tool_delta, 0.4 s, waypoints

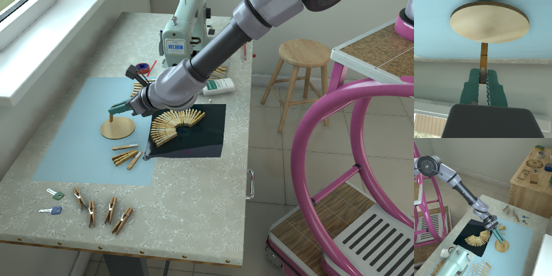R -256 618 825, -76 53 38, -45 1 -89, 9. Camera 687, 0 66 75, 100 0 0

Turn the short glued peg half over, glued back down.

R508503513504490503499
